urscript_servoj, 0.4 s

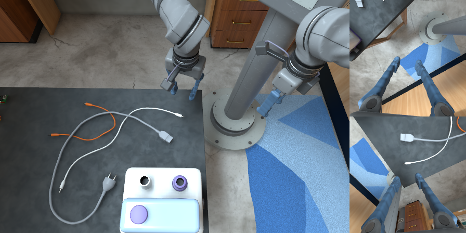R joints 83 15 -77 81 -141 125 -5, 563 -23 133, -1 0 -100, 44 -90 0, 45. L joints 96 49 -84 118 -123 120 -64, 446 199 196, 0 0 -100, -100 4 0, 46. Camera 846 227 719, -31 -31 -90, -72 69 1
servoj([1.4526, 0.2624, -1.3473, 1.4217, -2.4662, 2.1796, -0.0809]) # right
rq_move(163) # right
servoj([1.6770, 0.8556, -1.4644, 2.0554, -2.1397, 2.1031, -1.1118]) # left
rq_move(160) # left

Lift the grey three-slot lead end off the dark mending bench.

servoj([1.4145, 0.0877, -1.3433, 1.0676, -2.5018, 2.0661, 0.7442]) # right
rq_move(165) # right
servoj([1.6161, 0.8044, -1.3930, 2.0275, -2.2060, 2.1705, -0.5893]) # left
